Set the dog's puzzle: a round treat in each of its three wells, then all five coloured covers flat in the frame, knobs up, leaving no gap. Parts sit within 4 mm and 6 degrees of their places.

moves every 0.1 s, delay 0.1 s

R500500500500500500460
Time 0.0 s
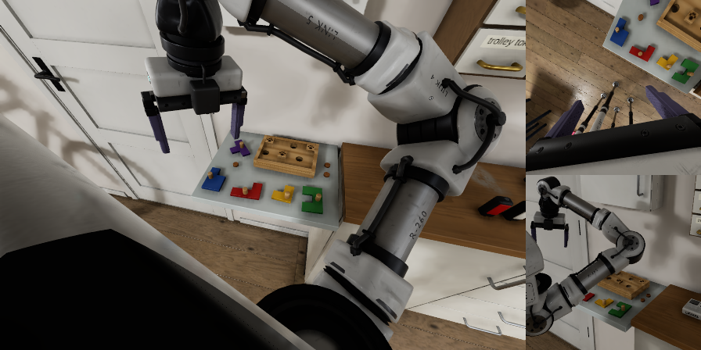C548 R473555319483598505588513546110e563540307

R500503509501500500460
R500507522503501500460
R500512535504502500500
R500516543505503500460
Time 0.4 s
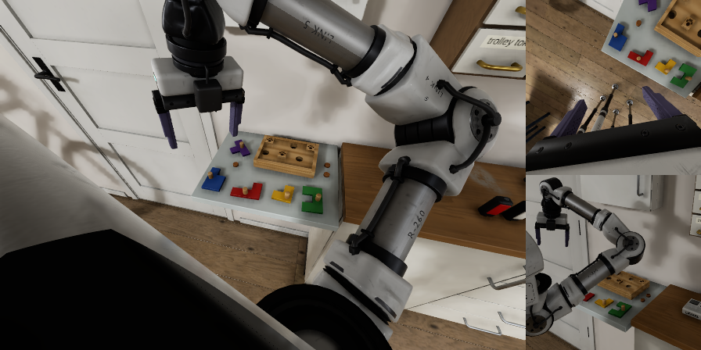C548 R473557325483598508588512546092e563540308

R500518547506503500460
R499519548507503500468
R500521547507502500500e497514509
R500523546506502501500
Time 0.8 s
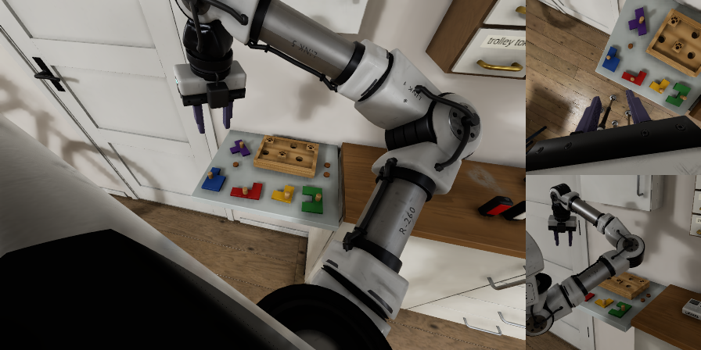C548 R473565344484597516590508543039e562544311

R500526544506503501500
R499528543507503500500
R500530541507503500500
R500533538507503501500
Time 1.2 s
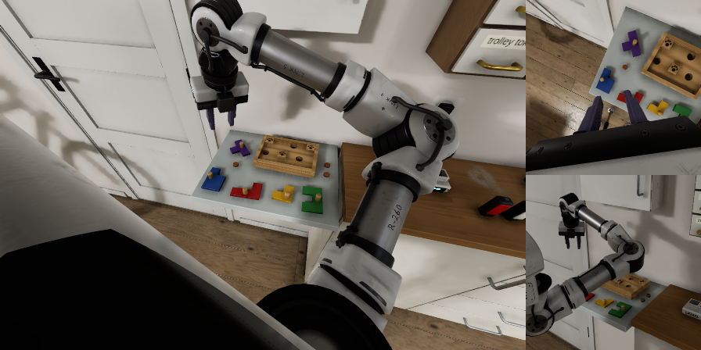C548 R473576362484596524591505541038e561550314

R500538534506502501500
R500541530506502501500
R500544525507503500500e502525505
R500545519507503500500
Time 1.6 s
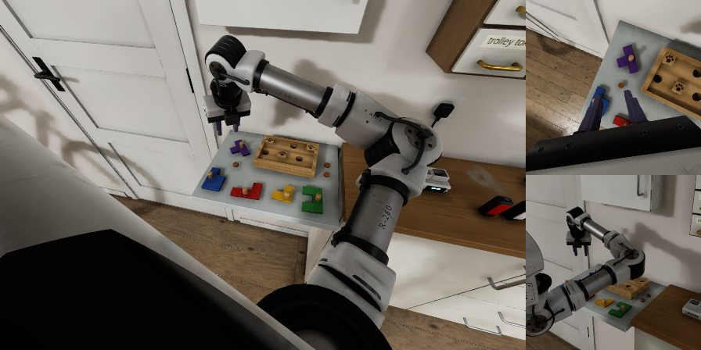C548 R473592375484593533593502538038e561558317

R499541512506502501500
R500533506504502501500
R500521502
R500509500501500500500
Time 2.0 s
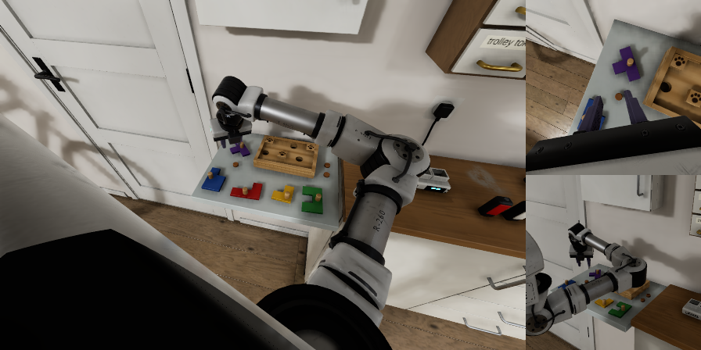C548 R473608380485591540594500535038e562567317

R500502500501500500500
hold
hold
R501503500
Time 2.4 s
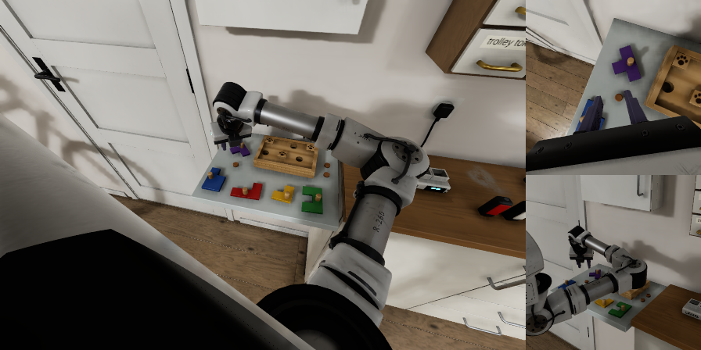C548 R473609380485590541594500535038e563568317

R502510501
R503524501
R504540502500500500491
R503545501500500501500
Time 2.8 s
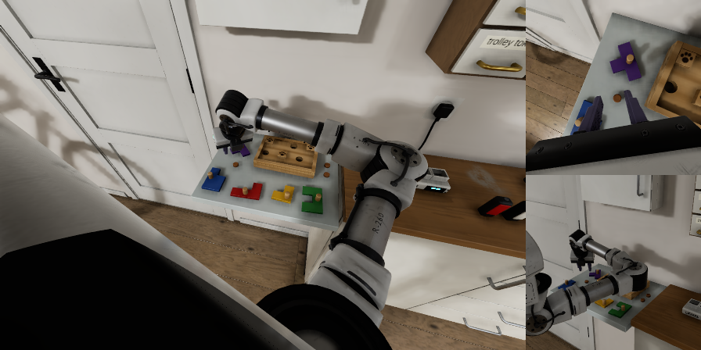C548 R473616380485590541594500535038e563571317

R501538501
R500524500
hold
hold
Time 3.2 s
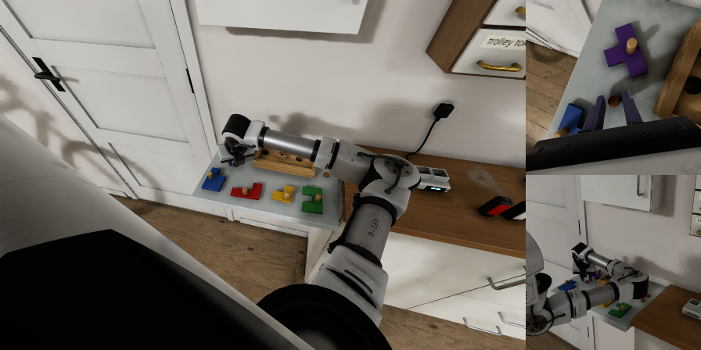C548 R474630380484590541594501535029e565579316

R500500500500500500488
R500500500
hold
hold
R504488502500492500500
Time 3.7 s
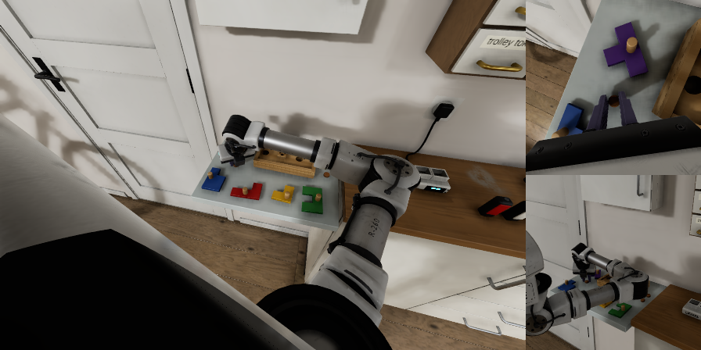C548 R474630380484590541594501535020e565579316

R509476504500483500500
R520471507500475500500
R528475509500470500500
R535480513500467500500
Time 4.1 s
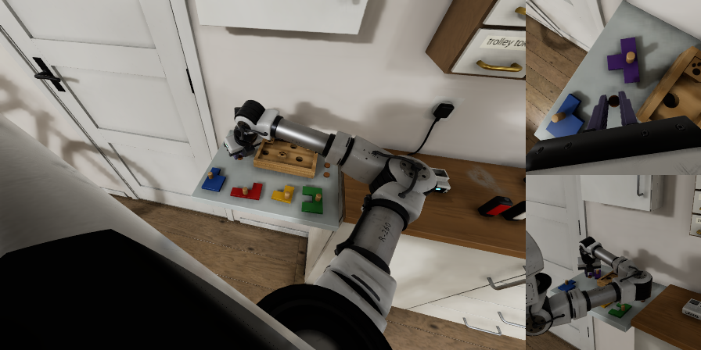C548 R480621382475590535582500558020e569576313

R537485514500466500500
R538492514500466499500e505512495
R537498513501468499500
R527507509500475500500
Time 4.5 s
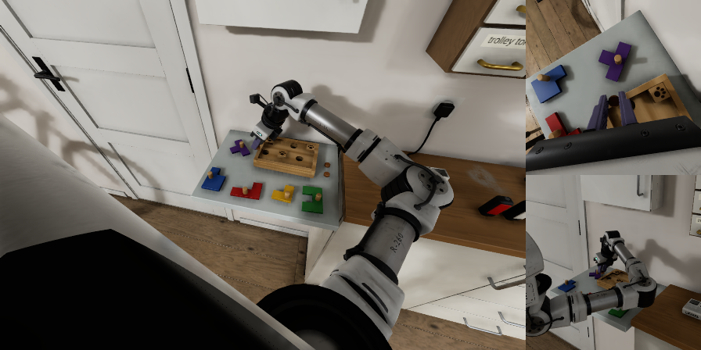C548 R495615388461590519546501589020e574577308

R516511506500483500500
R506510502500491499500
hold
R500501500
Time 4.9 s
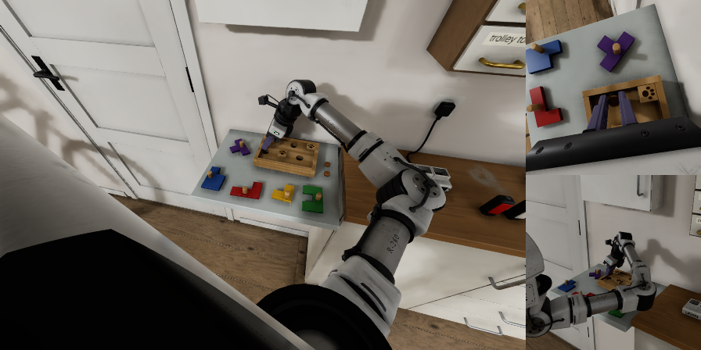C548 R501618390458590511526501597020e573581308

hold
R499501500
R498507500
R498513500
R499514500
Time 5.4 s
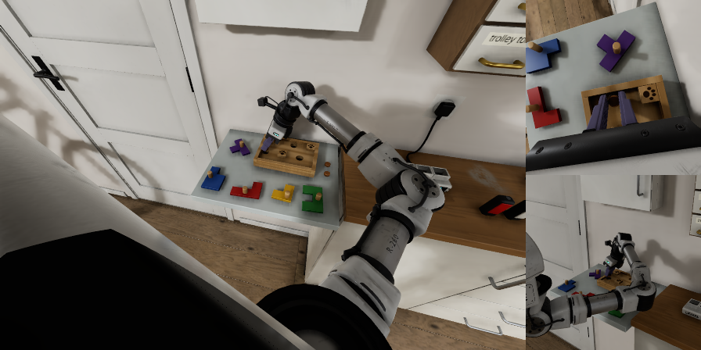C548 R500620390458590511526501597020e573582308

R500509500501500500507
R500505500
hold
hold
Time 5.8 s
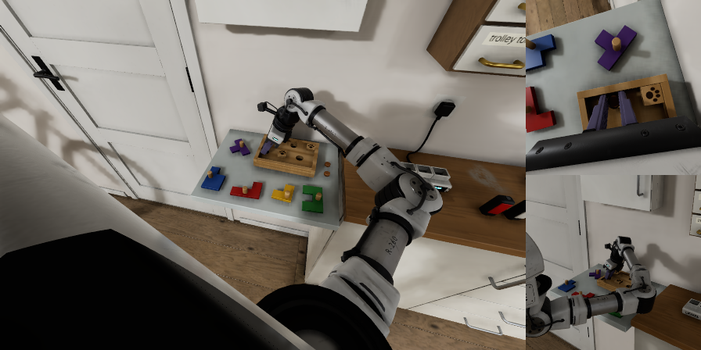C548 R500623390458590512526500597020e574584308

hold
hold
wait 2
R507490498499507500500
R516482497499516501500
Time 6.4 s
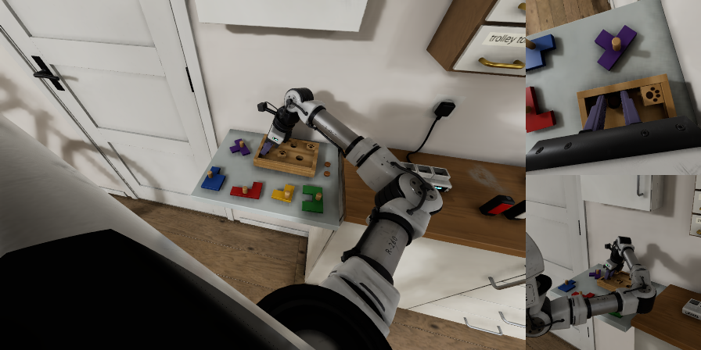C548 R500623390458590512527500596027e574584308

R530479495500525501500
R540484493500530500511
R547489492500533500500
R548493492500534500500
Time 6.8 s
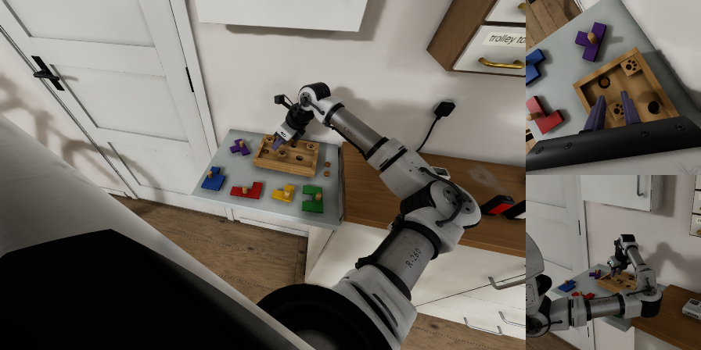C548 R514616387465590526560501580027e581580299

R549495492500534500500
R549497491499534500500e517493469
R549499491500534500500
R549502492500534500500
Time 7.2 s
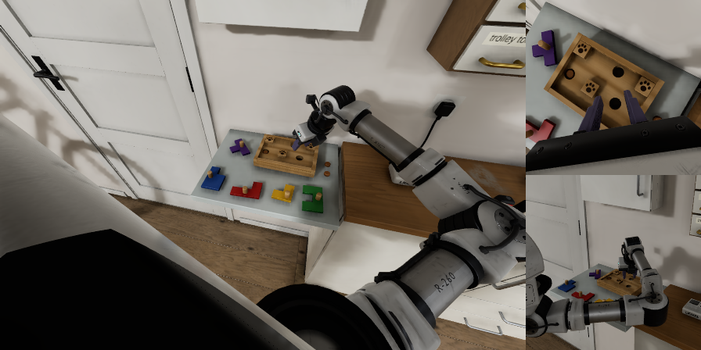C548 R534614384481590539591501542038e590575285

R549505492500533500500
R546508492500532500500
R535513493500527500500
R522515496500520500500
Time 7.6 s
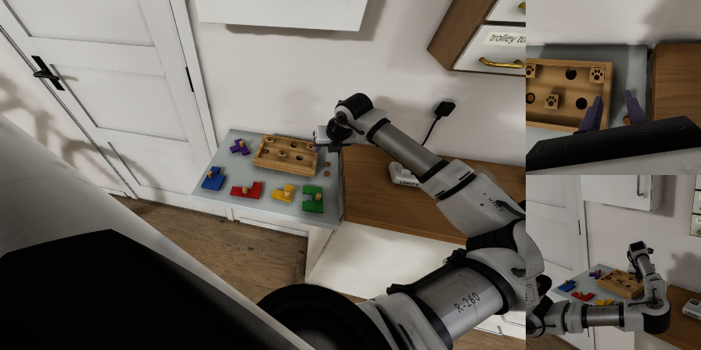C548 R554616381501590544600501497038e594573276

R511510498500511500500
hold
hold
hold
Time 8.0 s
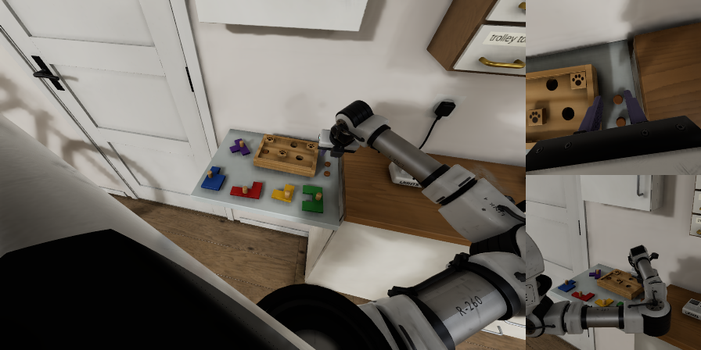C548 R558619380507590543599501483038e595574274

R501509499499500500491
R503518498
R503521498
R502518499
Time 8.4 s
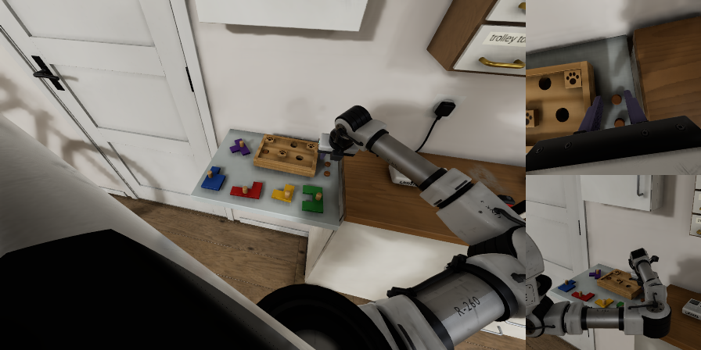C548 R559624379507590542599501483036e595575273

R500513500
R500509500
hold
R500501500
